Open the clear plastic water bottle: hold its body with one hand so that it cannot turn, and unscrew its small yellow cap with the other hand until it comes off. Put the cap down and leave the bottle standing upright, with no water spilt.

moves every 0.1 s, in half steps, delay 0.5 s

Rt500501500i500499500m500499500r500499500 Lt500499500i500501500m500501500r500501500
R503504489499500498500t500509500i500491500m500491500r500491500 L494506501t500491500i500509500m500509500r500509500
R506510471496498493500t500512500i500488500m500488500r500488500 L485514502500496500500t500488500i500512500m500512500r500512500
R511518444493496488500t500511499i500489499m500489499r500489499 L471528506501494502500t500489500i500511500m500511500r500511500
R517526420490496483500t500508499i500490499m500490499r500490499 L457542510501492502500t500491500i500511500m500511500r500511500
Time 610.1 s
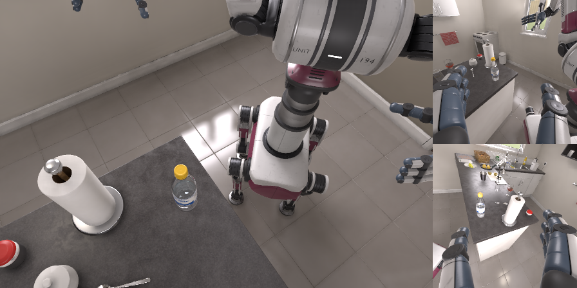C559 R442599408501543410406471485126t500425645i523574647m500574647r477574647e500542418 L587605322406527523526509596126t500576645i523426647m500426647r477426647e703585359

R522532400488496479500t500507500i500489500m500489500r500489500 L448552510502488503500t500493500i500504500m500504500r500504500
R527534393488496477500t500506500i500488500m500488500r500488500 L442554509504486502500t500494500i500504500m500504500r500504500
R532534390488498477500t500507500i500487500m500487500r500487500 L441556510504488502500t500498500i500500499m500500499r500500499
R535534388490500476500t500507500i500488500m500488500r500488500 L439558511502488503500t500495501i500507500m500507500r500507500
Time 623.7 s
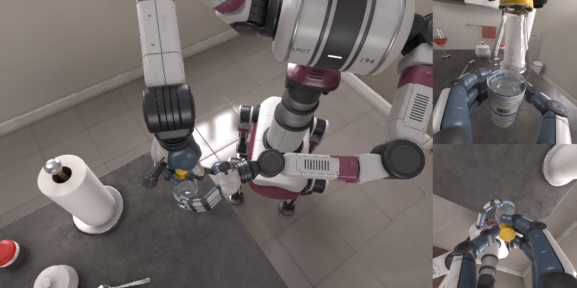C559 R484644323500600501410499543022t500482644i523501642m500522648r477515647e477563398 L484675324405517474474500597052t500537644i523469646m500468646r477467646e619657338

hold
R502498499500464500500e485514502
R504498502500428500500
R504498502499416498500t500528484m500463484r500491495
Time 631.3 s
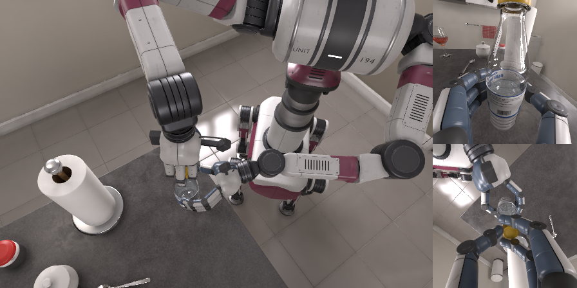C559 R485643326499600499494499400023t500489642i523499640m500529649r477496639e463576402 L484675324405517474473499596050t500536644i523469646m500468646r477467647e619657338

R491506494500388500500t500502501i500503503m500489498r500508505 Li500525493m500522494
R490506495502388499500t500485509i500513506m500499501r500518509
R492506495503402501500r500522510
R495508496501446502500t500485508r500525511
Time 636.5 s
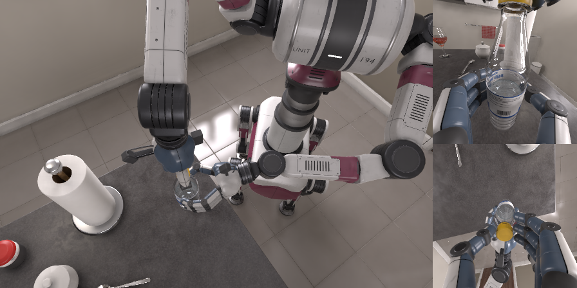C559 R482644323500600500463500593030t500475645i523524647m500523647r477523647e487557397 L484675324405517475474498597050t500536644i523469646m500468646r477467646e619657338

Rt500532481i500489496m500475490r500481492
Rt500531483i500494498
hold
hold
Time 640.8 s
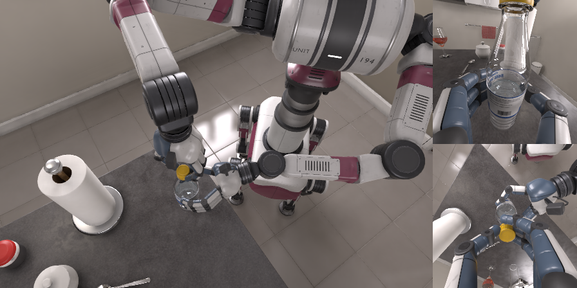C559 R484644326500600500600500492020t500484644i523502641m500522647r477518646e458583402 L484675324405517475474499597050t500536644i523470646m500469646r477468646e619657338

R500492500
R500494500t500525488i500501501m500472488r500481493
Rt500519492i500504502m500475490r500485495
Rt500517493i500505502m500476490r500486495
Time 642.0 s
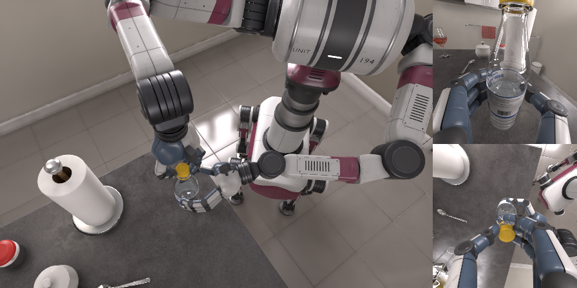C559 R482642325500600499570500572021t500483644i523506643m500521647r477518646e457586401 L484675324405517475474499597050t500536644i523470646m500468646r477468646e619657338

R454560591t500526487i500497498m500473488r500483493 Lt500522500i500479500m500480500r500480500
R462584577t500529484i500495497m500472487r500481492 L500500500t500526499i500477500m500478500r500479500
R473604556i500496498e470576555 Lt500515500
R484614535t500528485i500498499e481562537 L501500502t500505500
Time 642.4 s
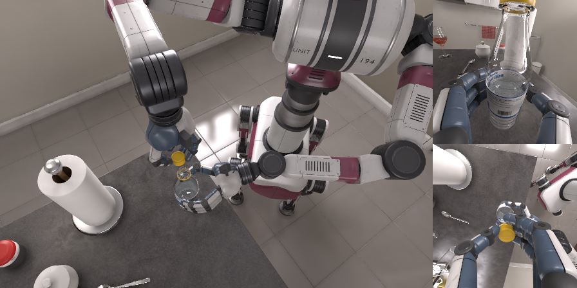C559 R479636331500600499570501572021t500483644i523507643m500521647r477517646e455585407 L484675324405517475474498597057t500540644i523467646m500465646r477464646e619657338

R491622520t500523489i500502501m500474489r500484494e489544521 L511498503
R496622509t500521490i500503502e492536507 L524496504
R498612504t500525488i500501501m500473488r500483494 L540492508
R498596501t500528485i500498499m500471486r500481492 L555490514
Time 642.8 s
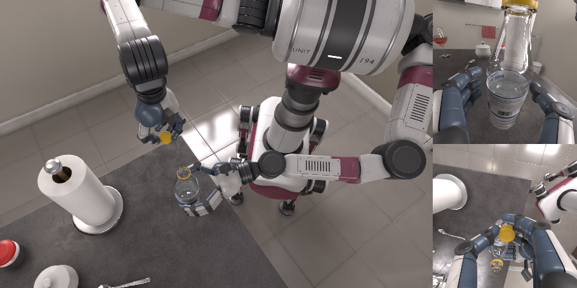C559 R470644348500600499570501572020t500483644i523505641m500521647r477517646e445597426 L484675324405517475474498597084t500553645i523452647m500451647r477450647e619657338

R500578500m500471487 L569486517
R500562500 L577480519
R500544500 L574476518
R500526500 L563474516
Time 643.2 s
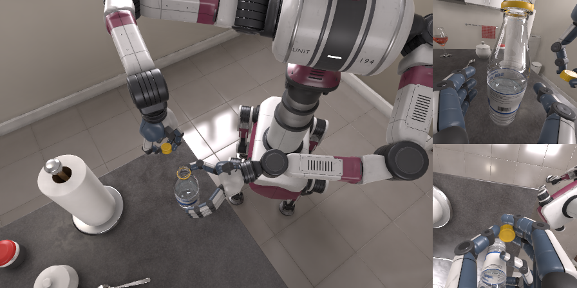C559 R467673355500600500570500572020t500483644i523504641m500521647r477518646e442608431 L487675324405517475474498597104t500562645i523441647m500441646r477441647e621657337

R500512500t500525487i500501501m500472487r500482493 L544476511
Rt500520491i500504502m500475490r500485495 L526482505
Rt500523489i500503501m500474489r500484494 L510492501
Rt500526487i500500499m500472488r500482493 L503498501
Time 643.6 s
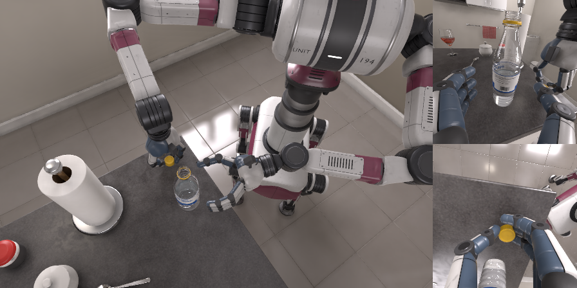C559 R467691356500600501570500572020t500483644i523502640m500521647r477517646e442611428 L501671328405517475474498597104t500562645i523441647m500440646r477440647e635656334

Rt500528485i500497498m500472487r500481492
Ri500498499
hold
hold
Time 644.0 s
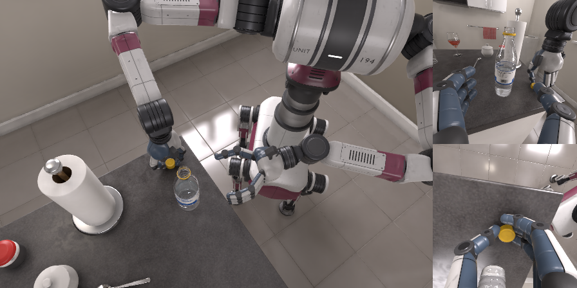C559 R467694356500600500570500572020t500483644i523503641m500521646r477517646e442611427 L511667331405517475474499597104t500562645i523441647m500440646r477440647e645653332

L497500499
L496500498
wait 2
L500500500
hold
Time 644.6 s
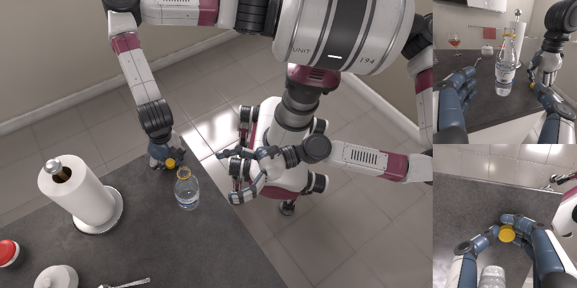C559 R467694356500600500570500572020t500483644i523502640m500521646r477517646e442611427 L512666331405517475474498597104t500562645i523441647m500440646r477440647e645653332

Rt500515494m500485495r500490497
R499506498t500499500m500499500r500499500
R499508498t500499500i500502500m500501500r500501500
Rt500498500i500503500m500503500r500503500
R500508500t500497500i500505501m500504500r500504500
Rt500491500i500514503m500508500r500509500
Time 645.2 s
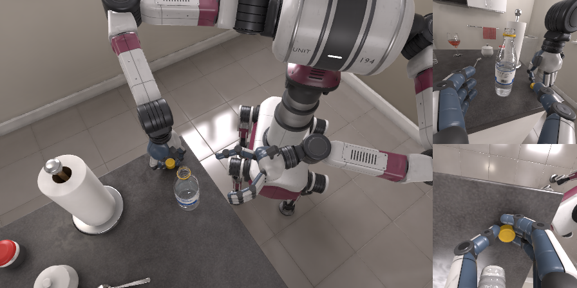C559 R467694356500600500570500572020t500483644i523502640m500521646r477517646e442611427 L511666331405517475474498597104t500562645i523441647m500440646r477440647e645653331

R501498502t500480501i500525506m500519501r500520501
R499484503t500471500i500528505m500527500r500528500
R500460504495500503500t500477500i500524503m500523500r500523500
R503436510486500508500t500490500i500515501m500506500r500508500
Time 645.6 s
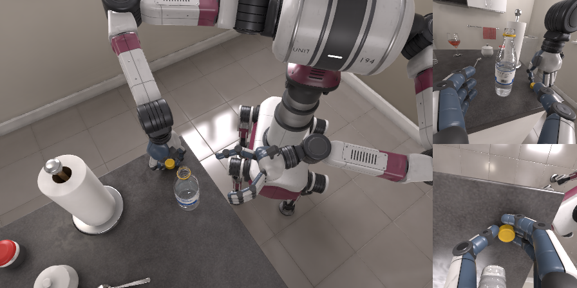C559 R467694356500600500570500572024t500481644i523504640m500523646r477519646e442611427 L511666331405517475474498597104t500562645i523441647m500440646r477440647e645653331

R505418520480500514500t500499500m500495500r500498500
R506406534475500520500
R507408547473500521500i500502500
R510420555475500520500
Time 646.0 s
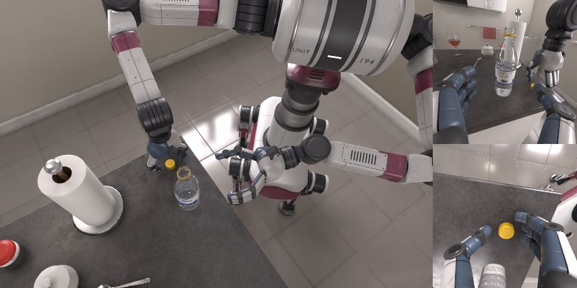C559 R467693356500600500570500572055t500466645i523525645m500538647r477535647e442611428 L511666331405517475474498597104t500562645i523441647m500440646r477440647e645653331

R508440549480502517500
R506460536487502513500
R502480522495500508500
R501492509499500503500
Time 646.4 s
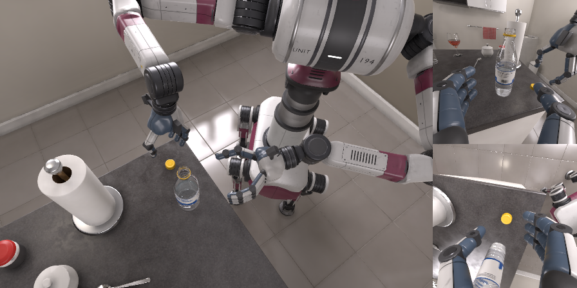C559 R468673361488598483568521570069t500456645i523540646m500542646r477542646e441616441 L511666331405517475474498597104t500562645i523441647m500440646r477440647e645653331

hold
hold
hold
hold
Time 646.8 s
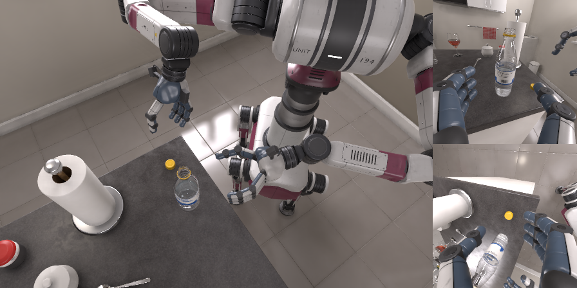C559 R469662370478593470566537565067t500457645i523541646m500542646r477542646e443628454 L511666331405517475474498597104t500562645i523441647m500440646r477440647e645653331

hold
hold
hold
hold
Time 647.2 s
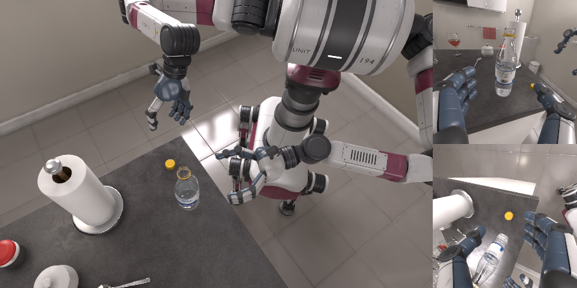C559 R469661371477592469566538565067t500457645i523541646m500542646r477542646e443629455 L511666331405517475474498597104t500562645i523441647m500440646r477440647e645653331

hold
hold
hold
hold
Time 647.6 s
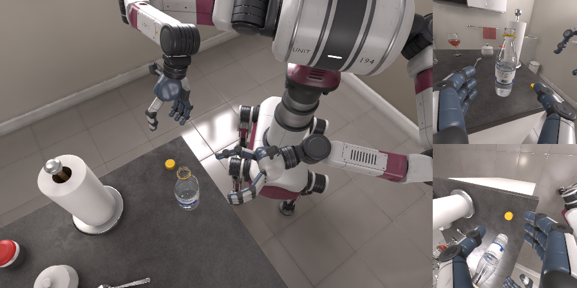C559 R469661371477592469566538565067t500457645i523541646m500542646r477542646e443628455 L511666331405517475474498597104t500562645i523441647m500440646r477440647e645653331

hold
hold
hold
hold
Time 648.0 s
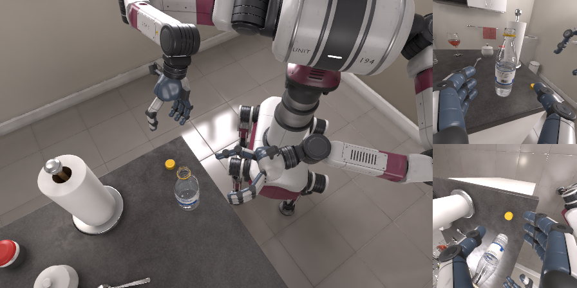C559 R469661371477592469566538565067t500457645i523541646m500542646r477542646e443628455 L511666331405517475474498597104t500562645i523441647m500440646r477440647e645653331

done
